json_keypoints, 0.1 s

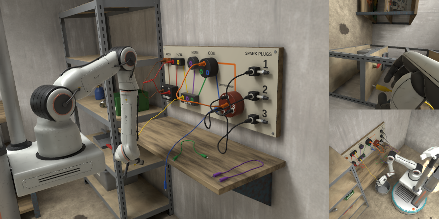R 487 319 638, 73 36 -58, -40 91 6, 17, tips 24 40 154, 24 94 157, 9 62 105, -14 57 94, -31 55 84. Base. Camera -118 -1049 1315, 49 83 -26, 85 -52 -7
{"arm": {"points": [400.0, 275.4, 708.2, 494.9, 301.7, 637.0, 479.9, 335.5, 639.1], "thumb": [23.7, 39.7, 154.2], "index": [24.2, 94.1, 156.9], "middle": [8.8, 61.9, 105.1], "ring": [-13.8, 57.0, 93.5], "little": [-30.7, 55.3, 84.2]}, "base": [0.0, 0.0, 0.000]}

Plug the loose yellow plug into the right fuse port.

{"arm": {"points": [400.4, 275.3, 707.7, 493.9, 304.4, 636.8, 481.5, 332.3, 638.5], "thumb": [24.7, 43.8, 154.7], "index": [25.2, 88.1, 156.9], "middle": [8.4, 62.5, 104.6], "ring": [-13.8, 57.1, 93.3], "little": [-30.4, 55.2, 84.2]}}
